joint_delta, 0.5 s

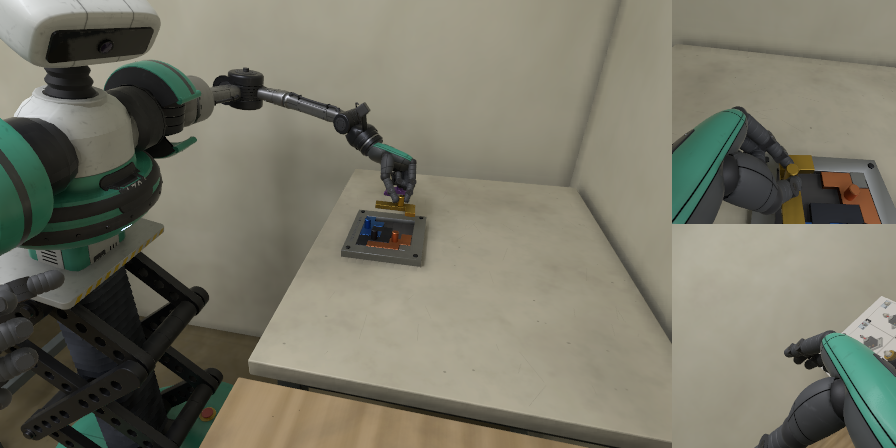R joints -12 16 60 138 -78 36 -148, 383 -406 295, 73 67 16, 57 -72 40, 96, tips 15 -12 123, 21 106 124, 4 106 125, -13 107 122, -28 104 102. L joints 85 83 -82 107 86 -30 57, 575 295 76, 21 -64 -74, -95 -30 0, 3, tips 16 -32 124, 16 -56 126, 6 -45 63, -11 -43 57, -21 -40 52. Torso joints 205. Base. Camera 640 -580 475, -21 85 -48, 97 24 0

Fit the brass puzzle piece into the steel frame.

L485497499480580527392497t502484495i503515494m500500500r500500499l501500501 B500500500
